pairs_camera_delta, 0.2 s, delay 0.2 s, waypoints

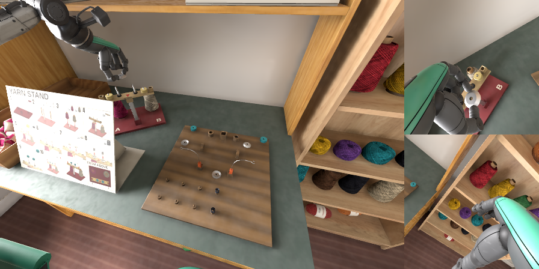R 430 -51 144, 2 72 70, 21 -68 70, 96, tips 15 -12 123, 21 106 124, 4 106 125, -13 107 122, -28 104 102. L -265 -186 528, 11 73 68, -15 68 -71, 15, tips 17 -25 107, 18 -66 108, 7 -44 67, -10 -42 59, -21 -41 54. Base. Head 12 39. Camera 508, -2 -72 -70

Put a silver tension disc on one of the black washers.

R: position x=-1 y=+1 z=+1 rotation rx=-0.1 ry=+0.2 rz=-0.2 thumb thumb_x=+0 thumb_y=+0 thumb_z=+0 index index_x=+0 index_y=+0 index_z=+0 ring ring_x=+0 ring_y=+0 ring_z=+0 | L: position x=-59 y=-19 z=+65 rotation rx=+0.3 ry=-5.4 rz=-5.1 grip=-15 thumb thumb_x=+1 thumb_y=-2 thumb_z=-1 index index_x=+0 index_y=+4 index_z=-2 middle middle_x=+0 middle_y=-1 middle_z=-2 ring ring_x=+1 ring_y=+0 ring_z=-1 little little_x=+0 little_y=+1 little_z=-1 | base forward=+0 left=+0 turn_left=+0.0 | head pan=+0.1 tilt=+0.0
